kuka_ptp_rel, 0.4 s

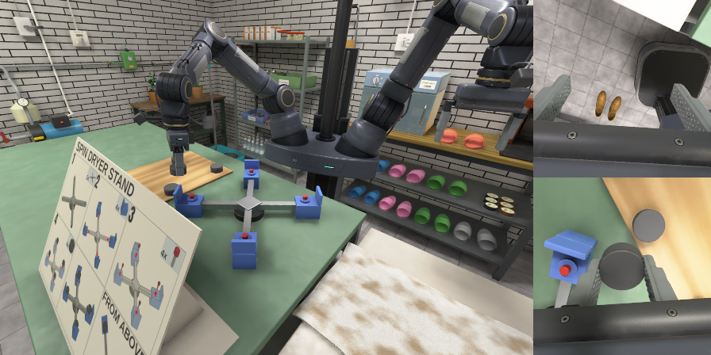R joints 27 40 31 80 -48 66 58, 554 -324 931, 8 -7 -99, -66 -75 0, 44. L joints 0 1 -16 99 -20 75 -13, 361 383 1068, 0 0 -100, 0 -100 0, 110. Torso joints 503. Base. Camera 1032 157 1250, -81 -34 -48, -39 92 2

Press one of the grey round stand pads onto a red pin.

R: PTP_REL {A1 -8.89, A2 6.17, A3 -0.64, A4 -4.24, A5 -4.03, A6 1.15, A7 8.56}
R: GRIP(33.9)
L: PTP_REL {A1 -0.02, A2 -0.07, A3 0.02, A4 -0.03, A5 -0.01, A6 0.10, A7 0.01}
